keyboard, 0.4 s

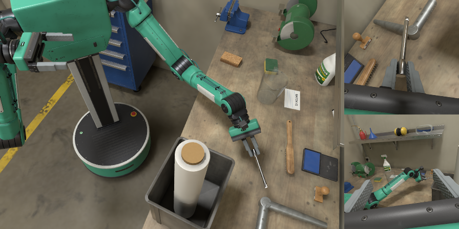R -299 495 555, 99 7 9, 9 -3 -100, 110. L 319 906 440, 42 61 -67, -86 50 -9, 17. Camera 1046, 0 83 56, 100 0 0

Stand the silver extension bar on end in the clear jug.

R> d1 w1 L> d43 r52 w69 i13 e4 l13 x16
